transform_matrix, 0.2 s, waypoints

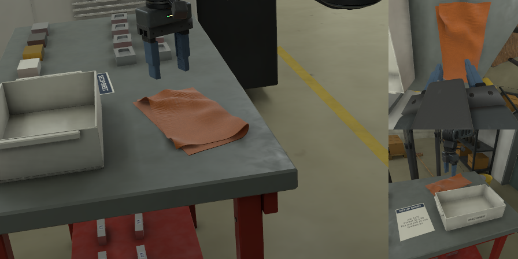R 673 -564 969, 0 -1 -100, -94 35 0, 55. Camera 1514 143 1345, -71 -56 -42, -58 81 -8
matrix: -0.353 -0.936 0.001 0.673 -0.936 0.353 -0.007 -0.564 0.006 -0.004 -1.000 0.969; gripper: 0.055

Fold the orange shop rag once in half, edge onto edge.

matrix: -0.126 -0.992 -0.007 0.704 -0.992 0.126 -0.007 -0.533 0.008 0.006 -1.000 0.959
